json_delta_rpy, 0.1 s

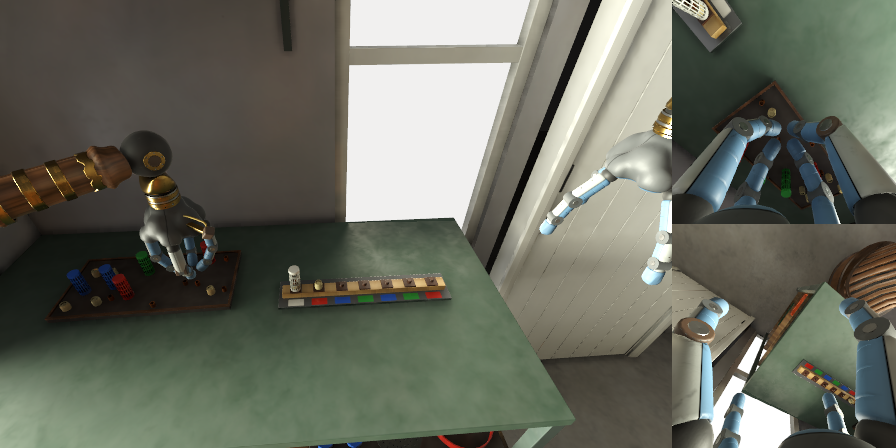R 627 -440 313, 0 0 -100, 0 100 0, 195, tips 0 -110 179, 109 0 179, 0 109 179, -109 0 179. L 626 399 141, 1 -1 -100, -94 -35 0, 21, tips 0 20 179, 20 0 179, 0 -20 179, -20 0 179. Base. Camera 123 9 677, 79 8 -61, 10 -99 0

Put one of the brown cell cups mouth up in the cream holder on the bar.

{"left": {"position": {"x": -4.8, "y": 21.6, "z": -3.6}, "rotation": {"roll": -0.1, "pitch": 0.0, "yaw": -2.0}}}
